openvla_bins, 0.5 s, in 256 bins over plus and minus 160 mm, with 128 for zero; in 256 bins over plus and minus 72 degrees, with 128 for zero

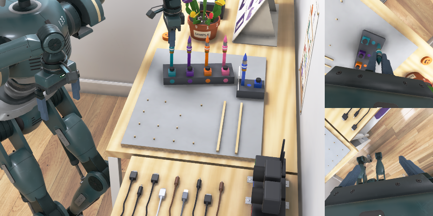R -281 -8 1497, 1 81 59, -60 48 -64, 110. L 35 -251 2049, 0 80 60, -17 -59 79, 15. Base. Camera 1967, -1 -81 -59

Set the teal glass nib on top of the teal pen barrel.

128 128 128 128 128 128 255 128 128 128 128 187 172 70 128 128 128
